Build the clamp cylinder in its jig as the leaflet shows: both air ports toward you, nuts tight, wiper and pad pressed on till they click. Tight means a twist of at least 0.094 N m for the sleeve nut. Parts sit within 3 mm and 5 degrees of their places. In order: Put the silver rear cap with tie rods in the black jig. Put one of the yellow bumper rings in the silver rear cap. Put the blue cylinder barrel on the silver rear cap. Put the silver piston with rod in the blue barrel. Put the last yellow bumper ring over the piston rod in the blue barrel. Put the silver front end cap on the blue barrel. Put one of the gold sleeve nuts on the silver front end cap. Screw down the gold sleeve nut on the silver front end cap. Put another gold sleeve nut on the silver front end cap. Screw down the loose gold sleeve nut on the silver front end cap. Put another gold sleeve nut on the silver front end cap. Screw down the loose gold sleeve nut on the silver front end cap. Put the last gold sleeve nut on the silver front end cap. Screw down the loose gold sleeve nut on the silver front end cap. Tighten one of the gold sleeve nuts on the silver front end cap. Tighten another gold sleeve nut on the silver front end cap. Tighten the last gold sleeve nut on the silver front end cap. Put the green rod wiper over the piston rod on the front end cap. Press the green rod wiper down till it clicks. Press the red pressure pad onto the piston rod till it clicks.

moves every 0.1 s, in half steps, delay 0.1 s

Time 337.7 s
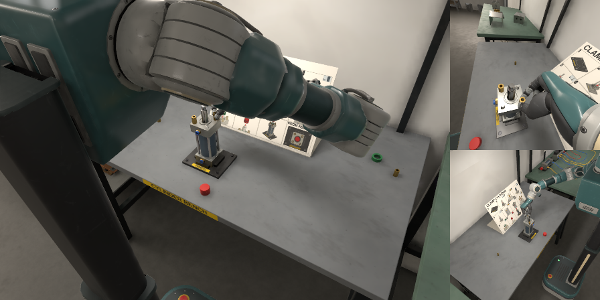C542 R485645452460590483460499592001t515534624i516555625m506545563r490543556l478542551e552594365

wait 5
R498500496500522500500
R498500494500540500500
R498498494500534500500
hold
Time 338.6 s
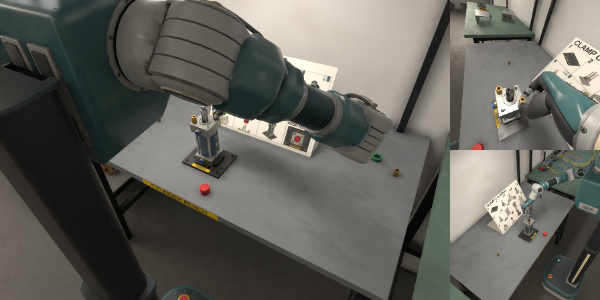C542 R486645451458590490476499597001t515534624i516555625m506545563r490543556l478542551e553595362

hold
hold
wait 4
R498498500500502500500
hold
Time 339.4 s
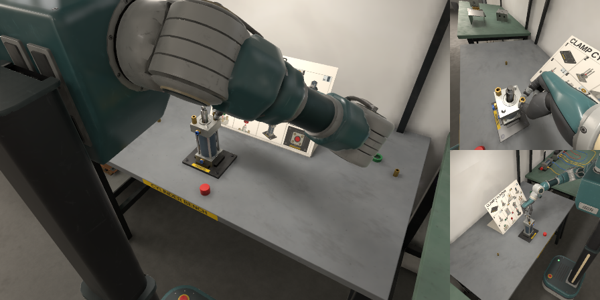C542 R486645452457590491478499598001t515534624i516555625m506545563r490543556l478542551e553596361

hold
R496498498500518498500
R498498496500534498500
R498498496500528500500
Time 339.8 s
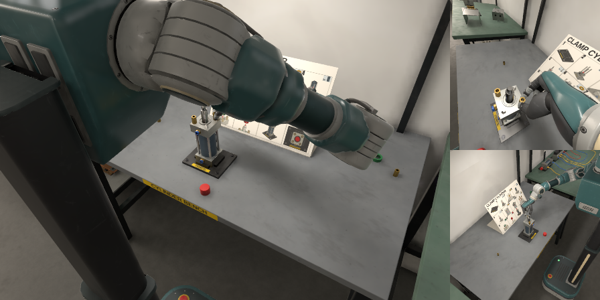C542 R486645452457590494486500599001t515534624i516555625m506545563r490543556l478542551e552596360

R496498498500512500500
hold
hold
hold
hold
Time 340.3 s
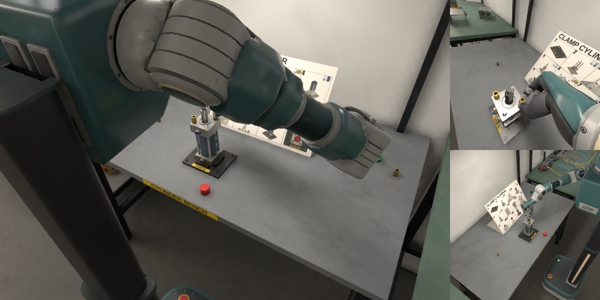C542 R486645451457590498494500600001t514534624i516555625m506545563r490543556l478542551e551599357

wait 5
R498500498500520500500
R498500496500534500500
R496498496500530498500
hold
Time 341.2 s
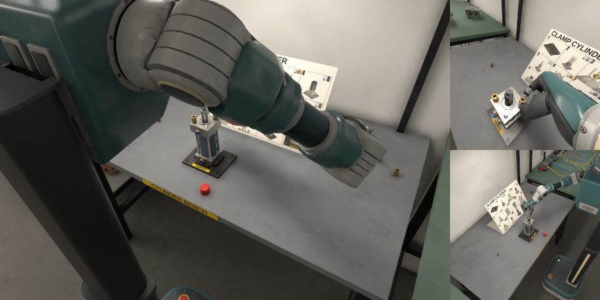C542 R486645451457590504508500600001t514534624i516555625m506545563r490543556l478542551e549602355

Rt511532485
hold
hold
hold
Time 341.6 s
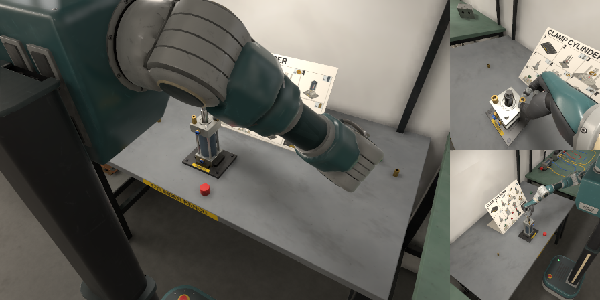C542 R486645451458590505511500599001t514534624i516555625m506545563r490543556l478542551e548603354

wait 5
R498498498500516500500
R498500496500530500500
R498498496500526500500
R498498498500512500500
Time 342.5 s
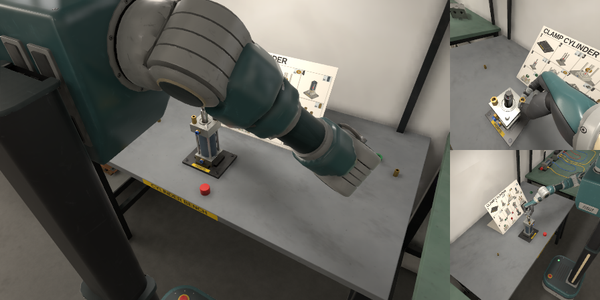C542 R486645451458590510523500597001t514534624i516555625m506545563r490543556l478542551e544607352

hold
hold
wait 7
R496500498500512500500
R496500496500522500500
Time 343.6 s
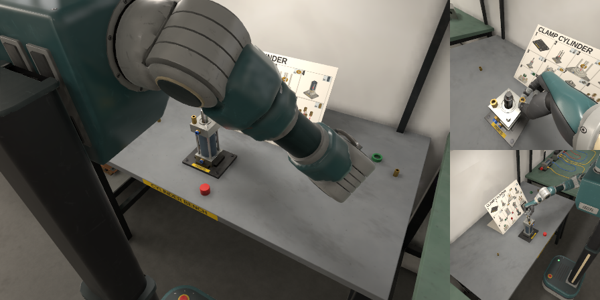C542 R486645451458590511525500597001t514534624i516555625m506545563r490543556l478542551e544608351

R496498496500518500500
hold
hold
hold
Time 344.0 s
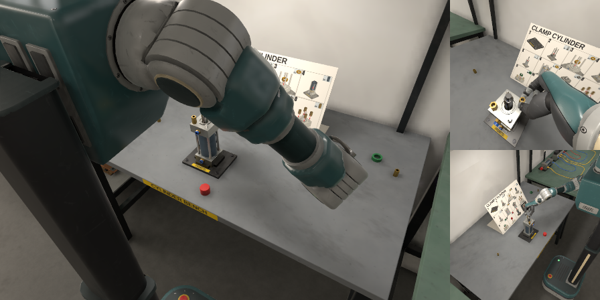C542 R486645451459590515534500594001t514534624i516555625m506545563r490543556l478542551e541610350

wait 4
R498498500500502500500
hold
hold
R496500500500494500500t509525491i505475488
R496498500500484500500t503509498i501491497
R496490500500474500500t500499500i500501500e534466517
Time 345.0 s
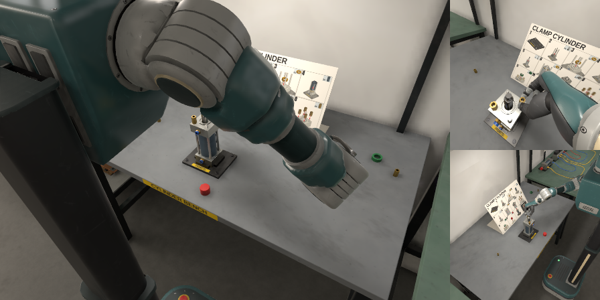C542 R486645451459590513530500595002t514533624i516556625m506545563r490543556l478542551e543609350

R498482500500464500500i500501500
R500464502500454500500t500498499i500501499
R506450502500450500500t500498499i500501499
R522442498500462500500t500495500i499506500m500500502r500499501l500499501
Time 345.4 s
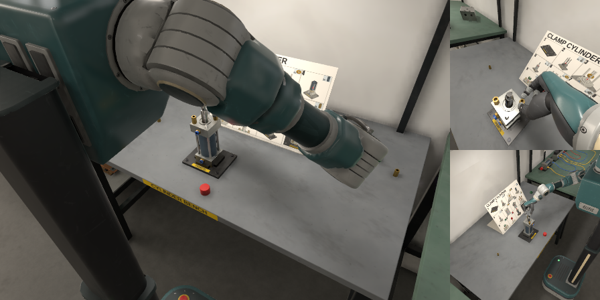C542 R486640451457590503505500600004t514532623i516557625m506545563r490543556l478542551e549602354

R540448491500480500500i499507501m500501504r500500503l501498503
R566466481500506500500t501498501m500500505r500499504l501498505
R588486473500528500500i500503500m500498507r500499503
R605506468498544502500r500497504
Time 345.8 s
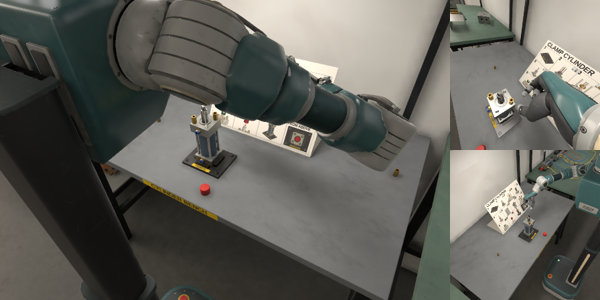C542 R499631448457590501501499600012t515528624i515565626m506544569r490542560l479539556e559590350

R611516468498552502500m500499504r500498504l500500502
R613522468500554500500m500500502r500499505
R613524468500556500500m500500502r500500502l500500502
R613528468500556500500r500500502l500500502
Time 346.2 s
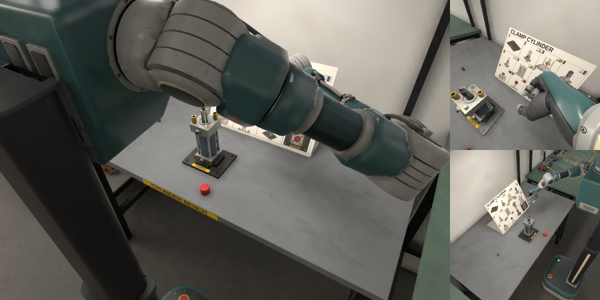C542 R519634443458590514532500595011t515528624i515566626m506543573r490540565l479539557e561589337

R613528468500556500500e497492440
R613530468500554500500e497492450
R611530470500554500500e493498458
R609532470500556498500e489506466
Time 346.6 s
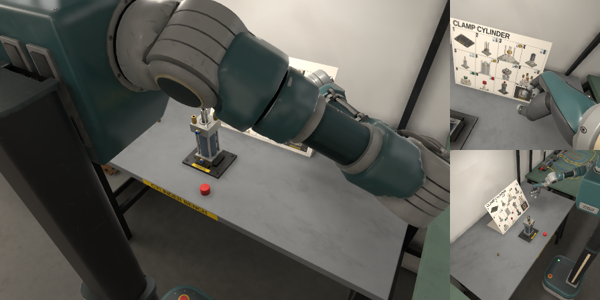C542 R543640437466589529565500576011t515528624i515566626m506543574r490540566l478539559e561587325

R609532470500556498500
R609532470500554498500
R609534470502554500500
R609536470502554498500
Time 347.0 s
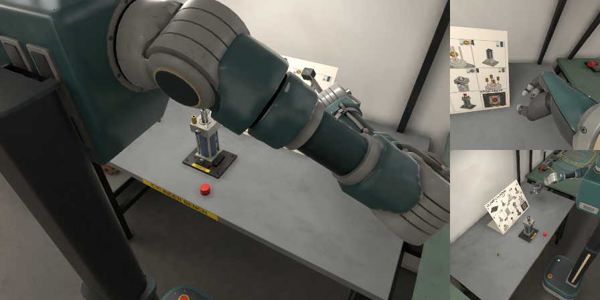C542 R566647432479589540589500546011t515528624i515566626m506543574r490540566l478539559e558589319

R606540472500554498500
R604540472500554498500e486526520
R604544474500554500500e488528530
R604544474500552498500e485530538
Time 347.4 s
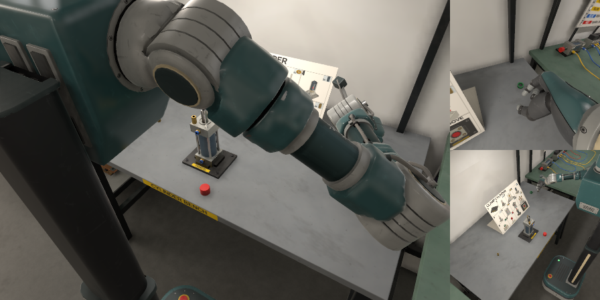C542 R589655426495589546599500510011t515528624i515566626m506543574r490540566l478539559e555594320

R600550476500552498500e481534550
R596554476500550498500e481534560
R590562477500546498500e481532572
R576564481500540498500e483526574
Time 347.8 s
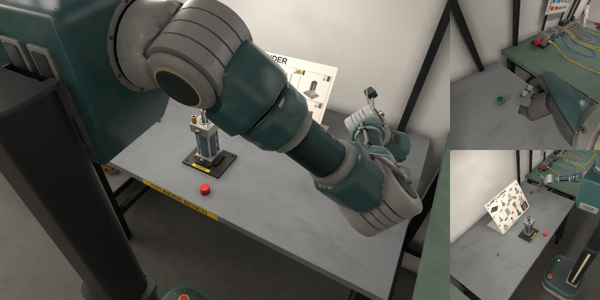C542 R611666421511589545597500475011t515528624i515566626m506543574r490540566l478539559e552600329

R558558487500532498500
R534546493500520498500
R518530496500510498500
R504516498500504500500
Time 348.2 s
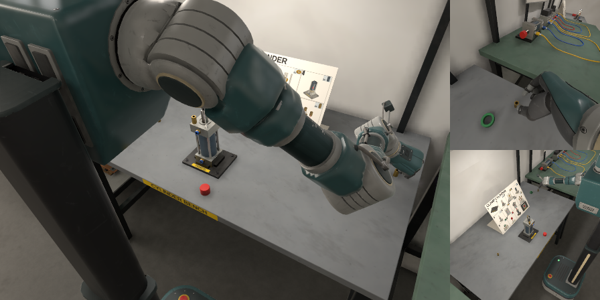C542 R622677419520588542590500457011t515528624i515566626m506543574r490540566l478539559e548605342

hold
hold
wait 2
R498504504t500497500i499503500
R498510506t500494500i499506500
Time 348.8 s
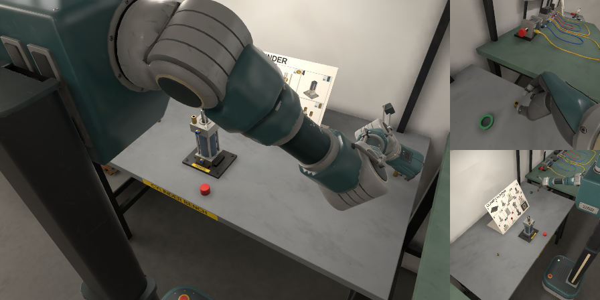C542 R623679418520588542590500456012t515528624i515566626m506543574r490540566l478539559e547605345

R498522508t500495500i500505500
R498528508
R500530510
R502526510
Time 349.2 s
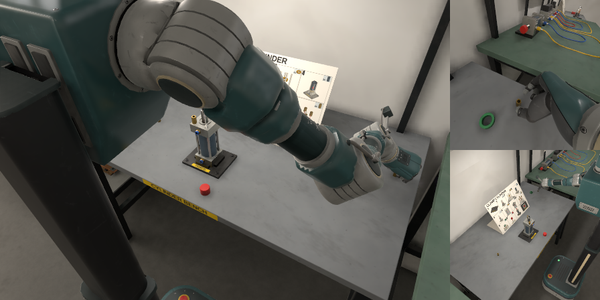C542 R623684420520588542590500456019t515523624i515571626m506543574r490540566l478539559e546606351

R500520506
R498510504
hold
hold
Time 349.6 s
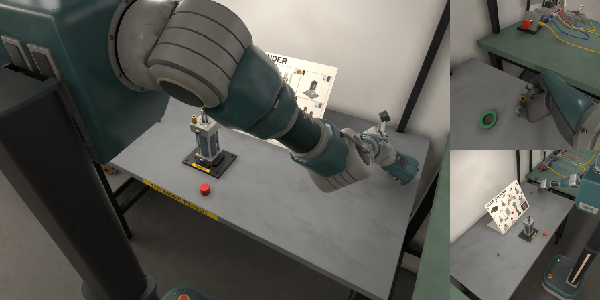C542 R624688422520588542590501456020t515523624i515571626m506543574r490540566l478539559e545606355

hold
hold
hold
R498496498
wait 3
Rt500503500i499497500
Rt500505500i499495500
Rt500505500i500494500
Rt500504500i500494500
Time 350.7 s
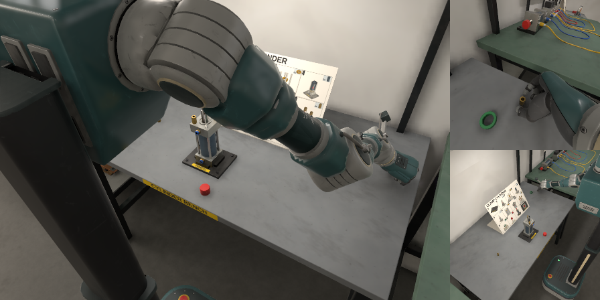C542 R624687422520588542590500456016t515525624i515569626m506543574r490540566l478539559e545606355

Rt500504500i501494500
Rt500504500i501494500
Rt500504500i501494500
Rt500504500i500494500
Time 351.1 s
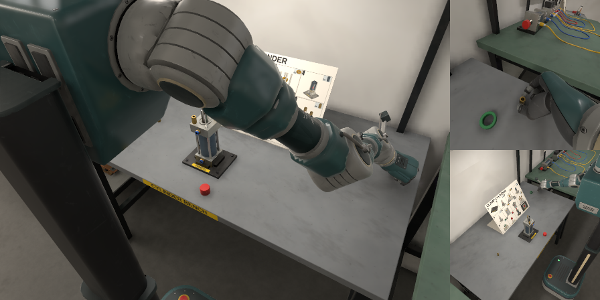C542 R624687422520588542590500456006t515531624i516561626m506543574r490540566l478539559e545606355

Rt500504500i500494500
Rt500501500i500497499
Rt500505498i501493497m500500499r500500499
Rt501510497i502490496m500500497r500500497l501500497
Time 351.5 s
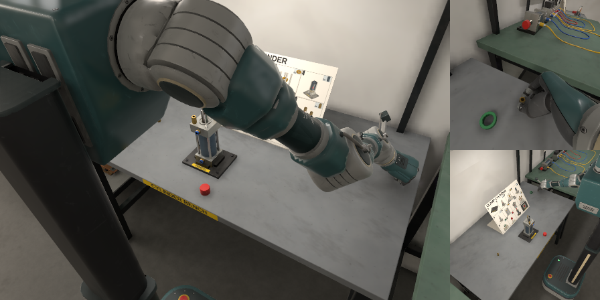C542 R624687422520588542590500456003t515532625i516557626m506543574r490540566l478539559e545606355

Rt501512496i502489496
Rm500500497r500500497
Rt502512496i502489496m500500497r500500497l501501498
R496490498m500500497r500500497l501501498
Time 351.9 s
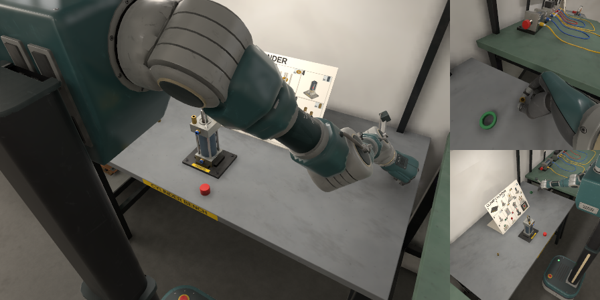C542 R624687422520588542590500456001t515533624i516556625m506543570r490540563l479539556e545606355

R496482498m500500497r500500497l500500498
R496466498t501511497m500500497r500500497l500500498
R498454498
R496454500m500500497r500501498l500501498
